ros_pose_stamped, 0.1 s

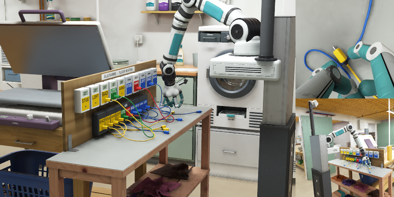R 511 -341 50, -2 -42 -91, 3 91 -42, 39, tips 0 28 101, 19 -6 146, 16 22 108, -16 22 108, -20 -6 146. Base. Camera -346 2102 562, 38 -91 -18, -92 -38 0
pose: {position: {x: 0.5114, y: -0.3405, z: 0.0502}, orientation: {x: -0.019, y: -0.976, z: 0.217, w: 0.007}}
gripper: {position: 0.0388}
thumb: {thumb_x: 0.0000, thumb_y: 0.0282, thumb_z: 0.1005}
index: {index_x: 0.0195, index_y: -0.0063, index_z: 0.1465}
middle: {middle_x: 0.0159, middle_y: 0.0218, middle_z: 0.1079}
ring: {ring_x: -0.0160, ring_y: 0.0218, ring_z: 0.1085}
little: {little_x: -0.0195, little_y: -0.0061, little_z: 0.1464}
base: {forward: 0.0000, left: 0.0000, turn_left: 0.000}

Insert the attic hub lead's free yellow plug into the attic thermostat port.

pose: {position: {x: 0.5152, y: -0.3388, z: 0.0492}, orientation: {x: -0.018, y: -0.976, z: 0.217, w: 0.006}}
gripper: {position: 0.0386}
thumb: {thumb_x: 0.0000, thumb_y: 0.0283, thumb_z: 0.1005}
index: {index_x: 0.0193, index_y: -0.0064, index_z: 0.1465}
middle: {middle_x: 0.0160, middle_y: 0.0219, middle_z: 0.1081}
ring: {ring_x: -0.0157, ring_y: 0.0221, ring_z: 0.1077}
little: {little_x: -0.0194, little_y: -0.0061, little_z: 0.1464}
